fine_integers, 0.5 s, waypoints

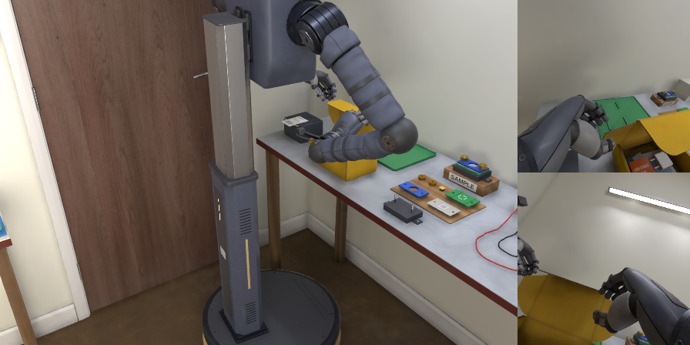R 300 -50 197, 73 50 -46, 53 1 85, 29, tips 15 24 124, 21 69 126, 4 68 125, -12 70 121, -28 72 109. L 367 219 199, 9 -70 -71, -99 -12 -1, 30, tips 15 -24 125, 21 -70 126, 4 -70 125, -12 -70 122, -27 -72 109. Base. Camera -637 -1386 911, 35 80 -48, 91 -42 -4
30034,-4980,19688,14359,19559,13826,2946,1483,2418,12417,2092,6914,12551,380,6815,12455,-1243,6986,12140,-2786,7173,10874,36660,21862,19897,18839,-16688,7844,3035,1505,-2430,12461,2100,-6964,12570,410,-6965,12515,-1221,-6950,12186,-2741,-7174,10903,0,0,0

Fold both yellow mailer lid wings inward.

36686,-11705,21533,19946,24162,11410,2995,1494,2401,12419,2089,6906,12547,398,6892,12548,-1242,7012,12136,-2795,7188,10876,36699,21955,19853,18841,-16682,7838,3016,1529,-2474,12468,2097,-6971,12568,386,-6900,12490,-1224,-6944,12189,-2735,-7158,10902,-2,0,0
